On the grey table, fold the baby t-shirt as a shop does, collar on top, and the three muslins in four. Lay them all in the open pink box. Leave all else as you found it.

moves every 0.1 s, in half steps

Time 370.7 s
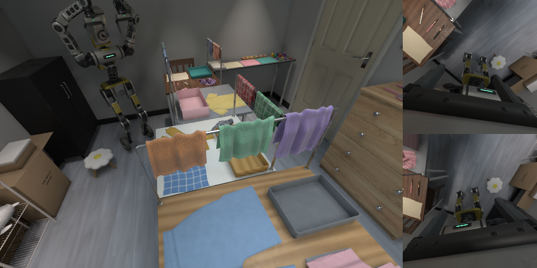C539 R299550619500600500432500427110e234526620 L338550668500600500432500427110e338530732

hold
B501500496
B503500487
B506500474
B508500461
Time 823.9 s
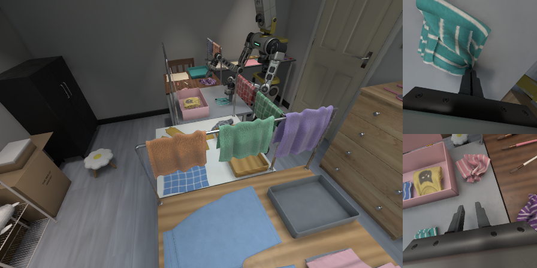C539 R502657666444582488480500598025e588653694 L557696604500600500591500541002e620654573

L505504507500494500500
L503504504
hold
hold
hold
L500500500500500500522
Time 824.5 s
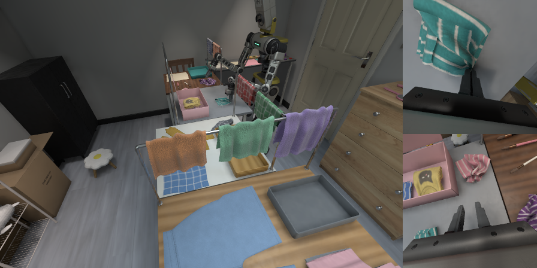C539 R502657665444582488480500598025e588653694 L557696604500600500590500543002e621654574

hold
hold
hold
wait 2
L500496500
L498492499
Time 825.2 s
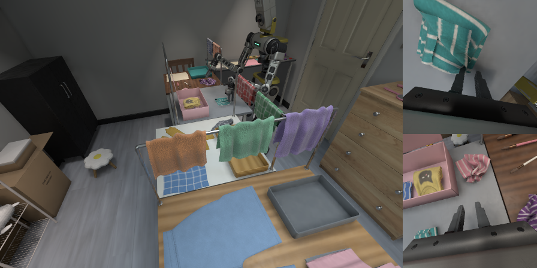C539 R502657665444582488480500598025e588653694 L557696604500600500590500543024e621654574

L499484497
L499476497
L498472499500498500500
L496474503500496500500
L491478509499490502500
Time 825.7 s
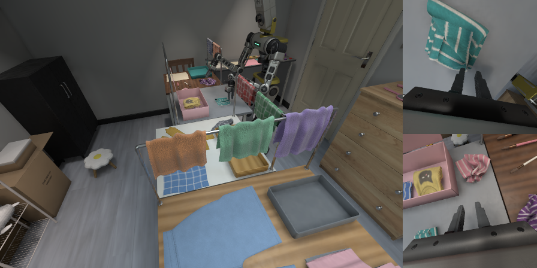C539 R502657665444582488480500598025e588653694 L556689604500600500589500545024e619654573

L487482513499482502500
L484486519499476502500
L483490520499474502500
L482494522501476503500
L483498520502478501500
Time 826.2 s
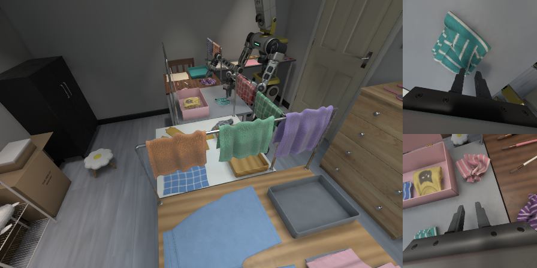C539 R502657665444582488480500598025e588653694 L552686610498600499577502564024e615654580

L481498520500478500500
L480500521500478500500
L482502522500480500500
L480502521500480500500
L480502521501480498500
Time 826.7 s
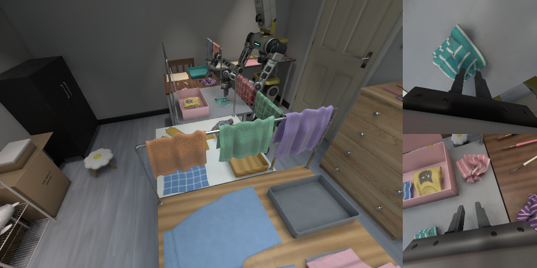C539 R502657665444582488480500598025e588653694 L546686616499600499562501578024e610654588

L483504520501484498500
L488504514500488500500
L491502509500492500500
hold
L499500502500498500500
